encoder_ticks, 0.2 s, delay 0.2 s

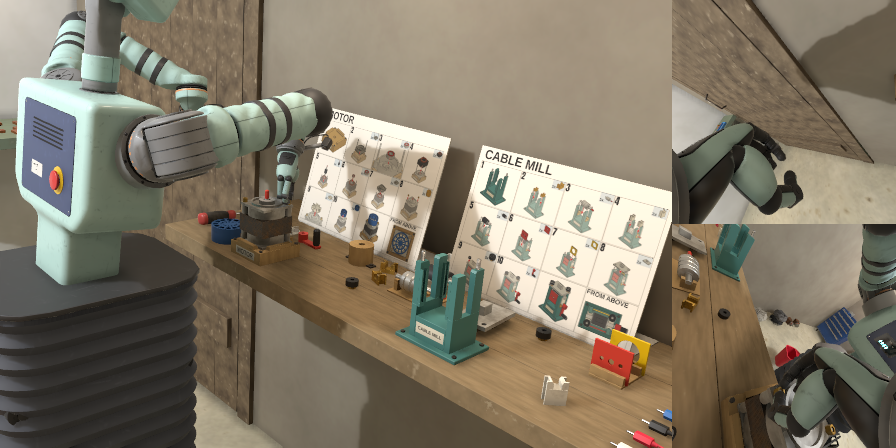R joints 104 18 -93 62 -113 140 -28, 453 -22 124, 1 0 -100, -80 -60 0, 0, tips 14 29 90, 16 47 92, 5 37 56. L joints 118 86 -124 115 -139 86 -92, 482 402 153, 0 0 -100, -55 -83 0, 9, tips 15 -24 91, 14 -55 92, 5 -36 62. Torso joints 253. Base. Camera -532 -1280 612, 64 70 -32, 75 -66 6
3228,2251,989,2752,767,3642,1732,0,14,29,90,16,47,92,5,37,56,3395,3022,634,3361,465,3032,1000,9,15,-24,91,14,-55,92,5,-36,62,253,0,0,2048

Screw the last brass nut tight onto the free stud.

3150,2280,1110,2730,771,3637,1969,1,18,49,77,20,26,76,5,37,54,3397,3023,634,3360,466,3032,998,9,15,-24,91,14,-55,92,5,-36,62,252,0,0,2048
